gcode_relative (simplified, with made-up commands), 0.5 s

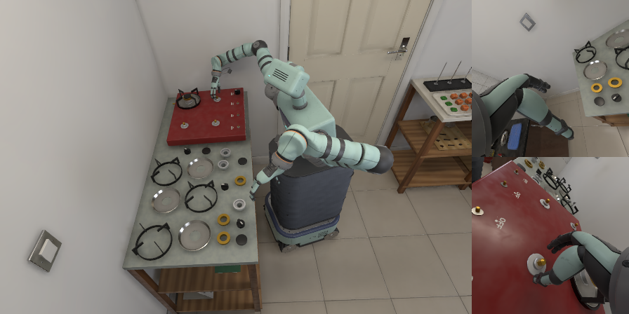R 379 -582 98, 0 0 -100, 65 76 0, 56, tips 13 6 105, 20 75 105, 5 75 105. L 399 426 385, 0 0 -100, -97 -25 0, 81, tips 13 10 103, 18 -89 104, 3 -90 105. Base. Camera 565 926 1118, -11 -67 -73, -96 26 -9

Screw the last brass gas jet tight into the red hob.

T1 G91 G1 X1.5 Y-0.6 Z-0.1 A0.0 B-0.1 C57.3 S29.9
T1 M100 (thumb) 0.4 11.2 -0.8
T1 M100 (index) 0.0 -10.9 0.2
T1 M100 (middle) 0.0 -9.5 0.2
T2 G91 G1 X0.2 Y-0.3 Z0.1
